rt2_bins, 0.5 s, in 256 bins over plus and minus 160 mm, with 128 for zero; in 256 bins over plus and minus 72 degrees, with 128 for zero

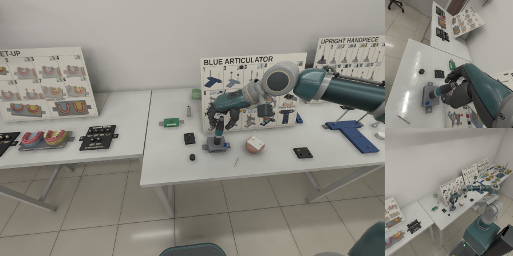R 470 -143 136, 2 4 -100, 45 89 4, 29, tips 15 25 125, 23 69 125, 6 69 126, -10 40 66, -21 39 59. Base. Head -6 49. Camera 130 -12 520, 65 -6 -75, -10 -100 0

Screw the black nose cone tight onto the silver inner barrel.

0 129 128 127 128 128 223 178 128 128 128 128 128 128 128 128 128 128 128 128 128 128 128 128 128 128 128 128
